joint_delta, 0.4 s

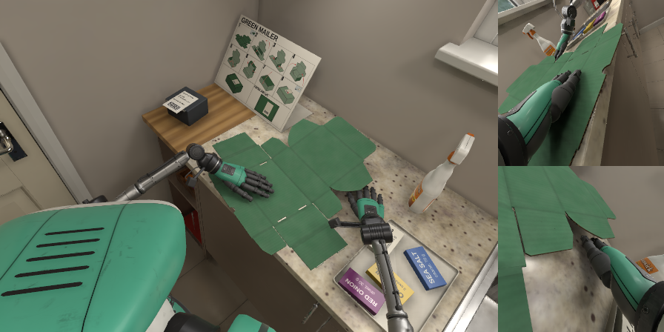R joints 55 63 -53 90 51 -38 18, 639 -355 877, 28 -8 -96, 94 22 26, 29, tips 55 104 74, 27 143 97, 4 153 102, -18 145 98, -40 120 88. L joints 48 24 -35 83 82 -69 -53, 549 24 863, 6 -29 -96, -16 94 -29, 34, tips 55 -104 74, 26 -147 92, 4 -158 95, -18 -148 93, -40 -124 84. Torso joints 234. Base. Camera 6 -211 1708, 61 24 -76, 42 -90 5

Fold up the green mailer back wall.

R610448497394707403316499t501500501i500500500m500500500r500500500l499502497 L506498488493487493507485i501505506m501507509r500505506l500500501 B500500500
